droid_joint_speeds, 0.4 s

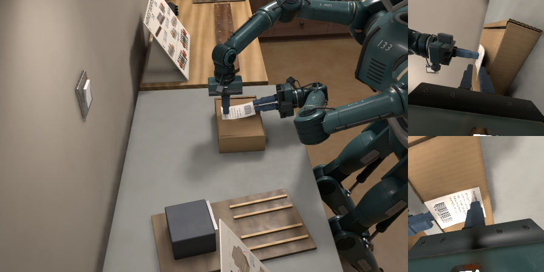R joints 102 4 -119 56 117 -75 -46, 570 -38 77, -1 0 -100, 100 1 -1, 0. L joints 72 4 -110 108 -10 -109 18, 465 -39 89, 99 3 -14, -14 -1 -99, 16. Torso joints 342. Base. Camera 606 1173 927, 3 -78 -62, -100 0 -5

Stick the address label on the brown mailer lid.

[0.13, 0.13, 0.03, 0.33, -0.02, 0.01, 0.17, 1.00, 0.12, 0.45, -0.06, 0.67, -0.07, -0.21, -0.03, 0.73, 0.002, 0.000, 0.000, 0.000]
